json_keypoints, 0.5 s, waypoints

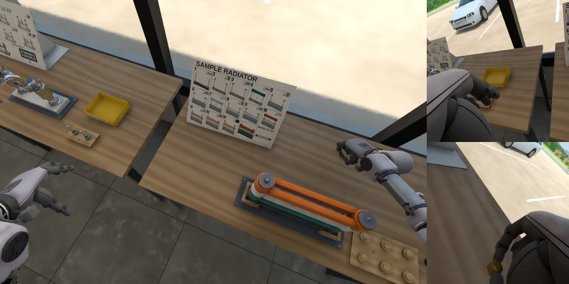R 372 -638 55, 0 -1 -100, 99 -15 0, 5, tips 15 31 108, 22 58 109, 5 44 67, -12 41 59, -27 38 54. L 450 311 336, 0 -20 -98, -100 0 0, 96, tips 15 12 123, 26 -105 124, 5 -106 125, -16 -106 122, -40 -102 103. Base. Head -17 64. Camera 219 -18 873, 42 -13 -90, -30 -96 0
{"right": {"points": [372.1, -637.3, 175.1, 360.0, -636.1, 55.1, 384.8, -639.9, 55.1], "thumb": [15.5, 30.8, 107.7], "index": [21.9, 58.1, 109.2], "middle": [5.0, 43.7, 66.6], "ring": [-11.5, 40.6, 58.9], "little": [-27.2, 37.7, 54.3]}, "left": {"points": [449.4, 334.4, 453.3, 391.5, 310.6, 335.6, 507.5, 310.7, 335.8], "thumb": [15.0, 12.0, 123.1], "index": [25.9, -105.4, 124.4], "middle": [5.0, -106.2, 125.3], "ring": [-16.1, -106.3, 121.7], "little": [-39.7, -102.0, 103.2]}, "base": [0.0, 0.0, 0.000], "head": [-0.300, 1.120]}

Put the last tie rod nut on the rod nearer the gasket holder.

{"right": {"points": [418.6, -620.9, 282.0, 408.8, -621.9, 162.0, 428.7, -620.4, 162.1], "thumb": [16.3, 34.3, 106.5], "index": [22.0, 54.7, 107.9], "middle": [5.0, 44.7, 64.5], "ring": [-11.5, 41.3, 58.0], "little": [-27.1, 38.4, 53.4]}, "left": {"points": [449.6, 334.3, 453.4, 391.8, 310.6, 335.7, 507.8, 310.7, 335.8]}, "head": [-0.298, 1.120]}
